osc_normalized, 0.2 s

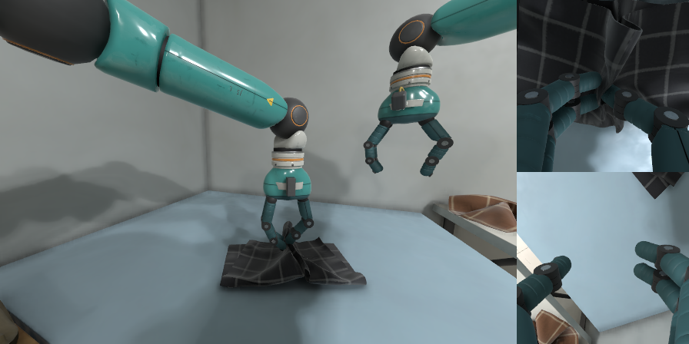R 515 -325 158, 0 -1 -100, 77 64 -1, 59, tips 0 -39 146, 12 38 147, -12 38 147. L 510 -91 14, 0 -1 -100, -7 -100 1, 0, tips 0 6 142, 12 -9 145, -12 -9 145. Base. Head -5 8. Camera 194 -8 196, 99 -9 -14, -9 -100 0

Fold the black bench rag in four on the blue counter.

[0.000, 0.000, 0.000, 0.000, 0.000, 0.000, 0.05, 0.000, 0.000, 0.000, 0.000, 0.000, 0.000, 0.000, 0.000, 0.000, 0.001, 0.002, -0.061, 0.000, 0.000, 0.000, 1.00, 0.000, 0.000, 0.000, 0.000, 0.000, 0.000, 0.000, 0.000, 0.000, 0.000, 0.000, 0.000, 0.000, 0.000]
